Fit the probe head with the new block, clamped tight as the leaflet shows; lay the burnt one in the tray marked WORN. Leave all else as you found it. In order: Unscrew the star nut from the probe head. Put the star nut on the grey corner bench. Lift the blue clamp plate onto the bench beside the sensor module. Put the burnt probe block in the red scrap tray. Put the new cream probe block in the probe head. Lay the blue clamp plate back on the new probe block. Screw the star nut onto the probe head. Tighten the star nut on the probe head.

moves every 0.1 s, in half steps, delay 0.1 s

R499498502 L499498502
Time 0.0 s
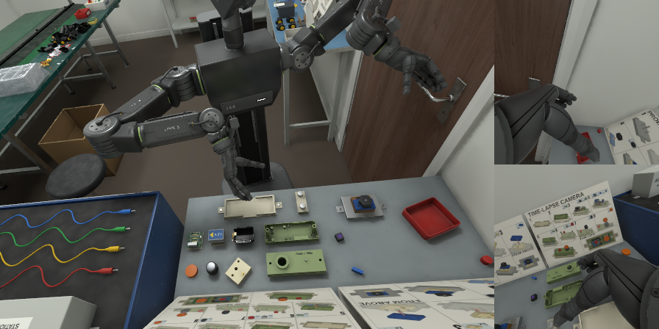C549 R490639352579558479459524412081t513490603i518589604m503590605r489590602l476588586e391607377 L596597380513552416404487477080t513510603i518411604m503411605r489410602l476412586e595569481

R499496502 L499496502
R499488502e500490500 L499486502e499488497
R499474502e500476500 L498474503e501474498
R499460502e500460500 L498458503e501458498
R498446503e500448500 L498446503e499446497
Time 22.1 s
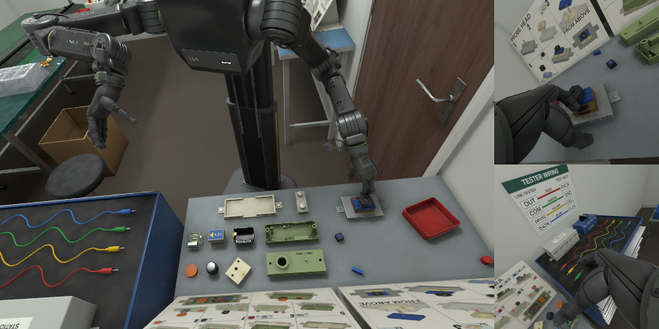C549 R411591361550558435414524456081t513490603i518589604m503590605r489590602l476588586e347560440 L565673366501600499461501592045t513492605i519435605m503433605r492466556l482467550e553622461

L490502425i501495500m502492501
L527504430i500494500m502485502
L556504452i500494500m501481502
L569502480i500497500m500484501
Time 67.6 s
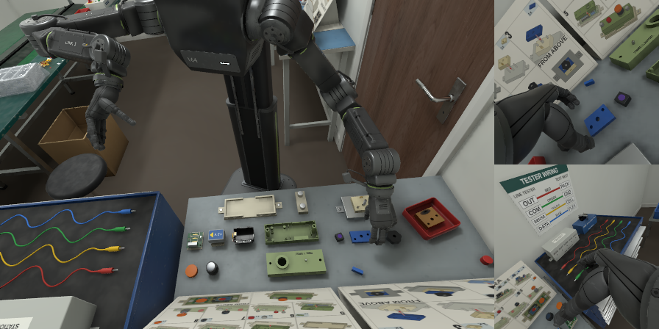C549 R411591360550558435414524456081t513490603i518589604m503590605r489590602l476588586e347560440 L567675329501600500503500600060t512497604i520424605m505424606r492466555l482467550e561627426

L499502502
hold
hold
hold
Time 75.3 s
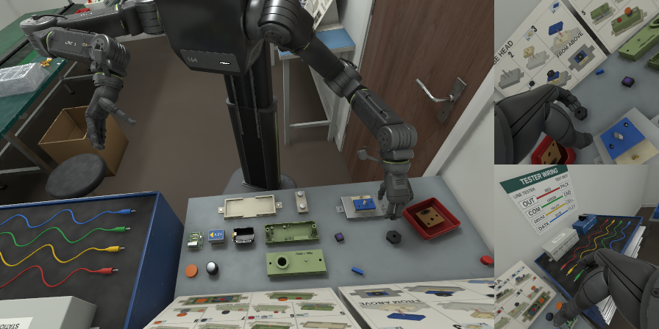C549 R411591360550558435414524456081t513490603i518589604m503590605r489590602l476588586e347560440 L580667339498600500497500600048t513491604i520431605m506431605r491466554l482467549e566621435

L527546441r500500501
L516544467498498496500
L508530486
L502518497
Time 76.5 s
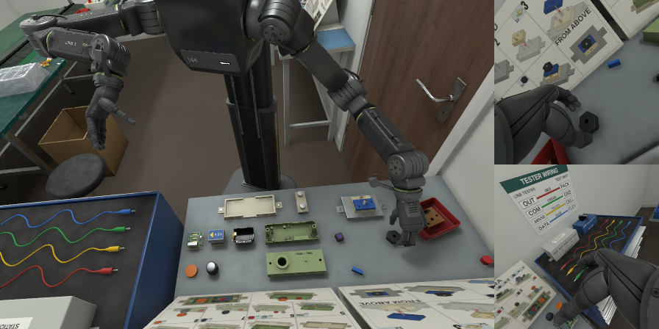C549 R411591360550558435414524456081t513490603i518589604m503590605r489590602l476588586e347560440 L585678327500600500494500600048t513491605i520431605m506431605r491466555l482467550e565623421

L499536502
hold
L499508502
hold
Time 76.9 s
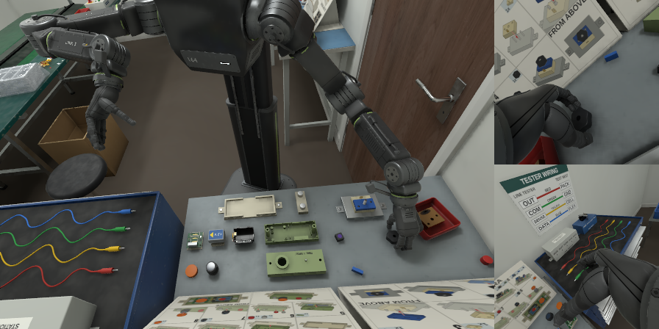C549 R411591360550558435414524456081t513490603i518589604m503590605r489590602l476588586e347560440 L585684327500600500493500600048t513491605i520431605m506431605r491466555l482467550e563624419

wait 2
Lt500498500i500503500m500503500
Lt500492500i500508500m500508500
Lt500488500i500512500m500512500
Lt500489500i500512500m500512500
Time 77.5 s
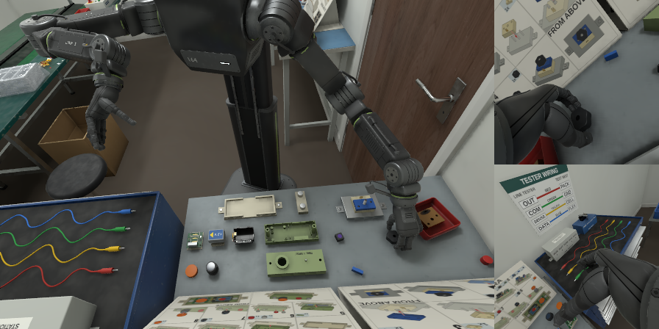C549 R411591360550558435414524456081t513490603i518589604m503590605r489590602l476588586e347560440 L585684327500600500493500600043t513489605i520433605m506433605r491466555l482467550e563624419

Lt500496500i500503500m500502500
Lt501494499i499502499m500502499
Lt501486496i499504498m499504497r500500498l500500498
Lt502481495i499508498m499508497l501500498
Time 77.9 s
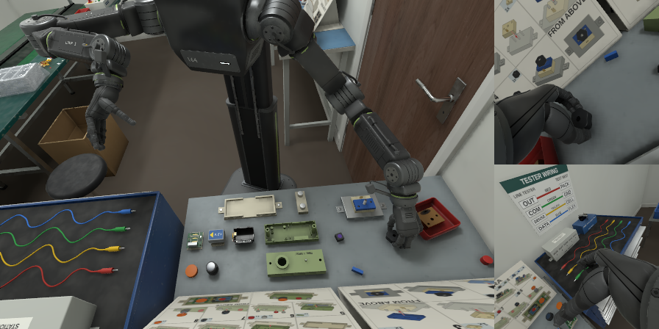C549 R411591360550558435414524456081t513490603i518589604m503590605r489590602l476588586e347560440 L585684327500600500493500600033t513485605i520439606m506439606r491466555l482467550e563624419

L499496502r500500498
L498486503t501485497r500500498l501499498
L497470505t500488498i499508499m500507499r500500498
L495446511r500500498l500500498
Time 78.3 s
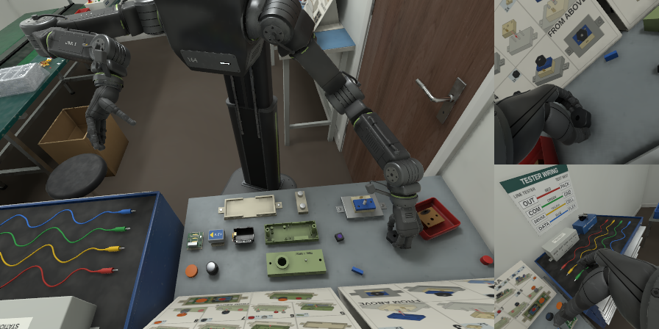C549 R411591360550558435414524456081t513490603i518589604m503590605r489590602l476588586e347560440 L585684327500600500493500600031t513483604i520439605m505439605r491466553l483467548e563624419

L490424520m500507498r500500498l500500498
L477410540i499507499r500500498
L464406562t501484497r500500498l500500498
L451420585t501482496i499508498m500508498r500499498
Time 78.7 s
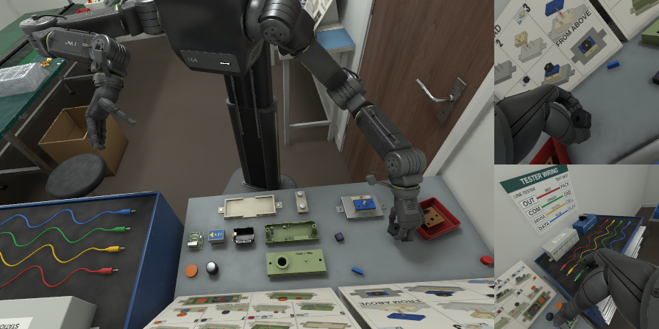C549 R411591360550558435414524456081t513490603i518589604m503590605r489590602l476588586e347560440 L584674329500600500492500600032t512484605i520440606m505439605r492466551l482467545e565623424

L443440599t502481495i499509497m500509497r500499498l500499498
L441468602r500499498
L445492595i499509498
L457512572r500499499l500499499
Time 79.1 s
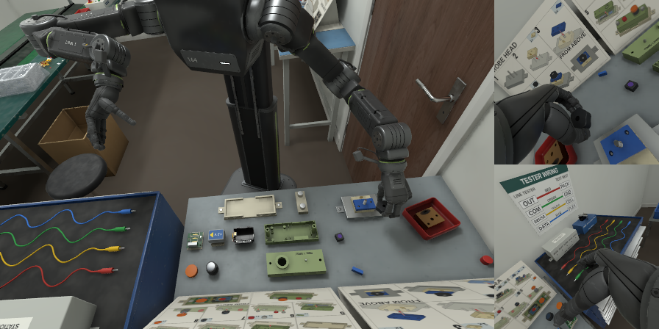C549 R411591360550558435414524456081t513490603i518589604m503590605r489590602l476588586e347560440 L575664344501600499492501600031t512483604i520440605m505439605r492465548l482466543e563622443

L472524549
L485522528
Lt500487498i499507499m500506498r500499499
hold
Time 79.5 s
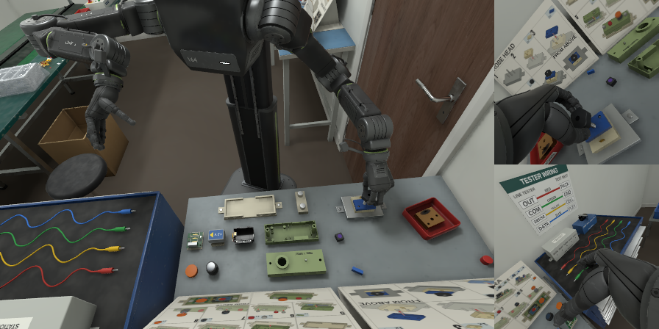C549 R411591360550558435414524456081t513490603i518589604m503590605r489590602l476588586e347560440 L571666351500600500492500600031t513483604i520440605m505439605r492464547l482465542e560623448

hold
hold
hold
hold
